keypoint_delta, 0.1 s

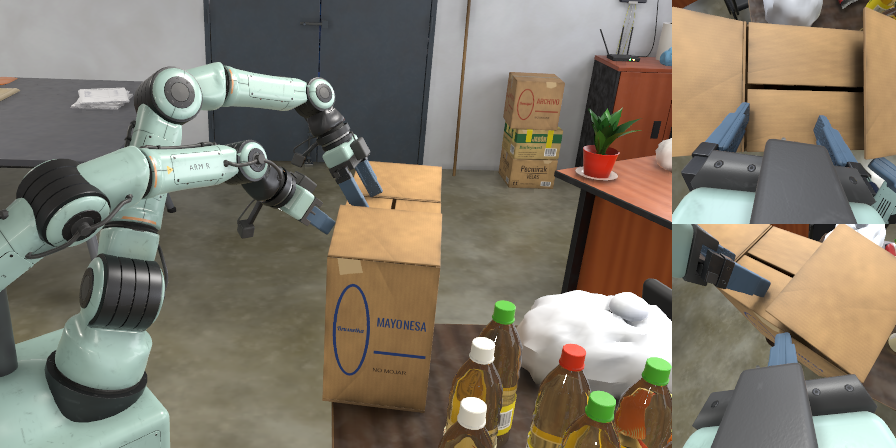R -2 502 1136, 61 66 45, 59 0 -80, 0. L 81 500 1267, 51 85 -15, -29 0 -96, 94. Camera 1576, 1 40 92, 100 -3 0

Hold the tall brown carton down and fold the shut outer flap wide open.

R511499504 L501506501497502495501502503
